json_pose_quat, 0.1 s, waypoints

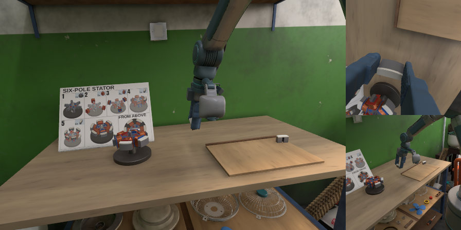R 574 88 129, 21 11 -97, -98 8 -20, 43. Base. Camera -37 245 344, 96 -12 -27, -14 -99 -5
{"arm": {"position": [0.574, 0.088, 0.129], "rotation": [0.117, -0.676, 0.727, -0.030], "gripper": 0.043}, "base": [0.000, 0.000, 0.000]}

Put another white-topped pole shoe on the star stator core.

{"arm": {"position": [0.613, 0.173, 0.142], "rotation": [0.102, -0.753, 0.649, 0.047], "gripper": 0.033}, "base": [0.000, 0.001, 0.000]}
